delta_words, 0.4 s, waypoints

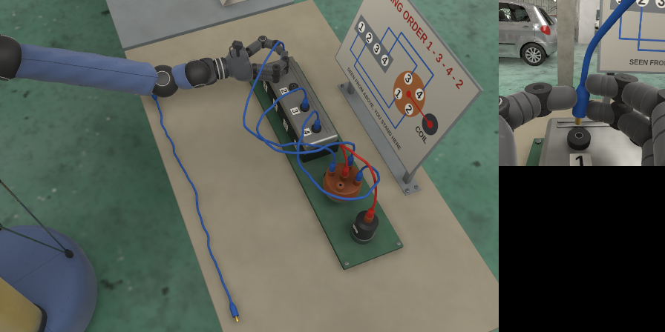R 95 1100 1042, 96 0 27, 27 1 -96, 7, tips 0 -16 157, 15 12 159, -15 14 159. Base. Camera 1251, -1 85 52, 100 1 0

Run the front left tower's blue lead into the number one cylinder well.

R left 3 down 6 near 1 tipnear 2 tipright 1 close 7t500514492i500488493m500486493 B500500500
